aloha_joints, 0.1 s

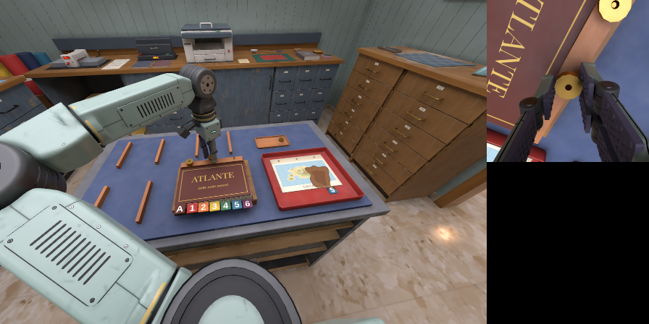R joints -62 113 80 108 65 92 -167, 672 30 962, 0 0 -100, 88 48 0, 24. Torso joints 618. Base. Camera 236 -13 1350, 70 -11 -71, -16 -99 0
[-1.090, 1.964, 1.393, 1.889, 1.140, 1.611, -2.910, 0.20, 0.618, 0.000, 0.000, 0.000]

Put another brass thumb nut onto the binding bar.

[-1.090, 1.957, 1.406, 1.900, 1.152, 1.597, -2.913, 0.13, 0.618, 0.000, 0.000, 0.000]
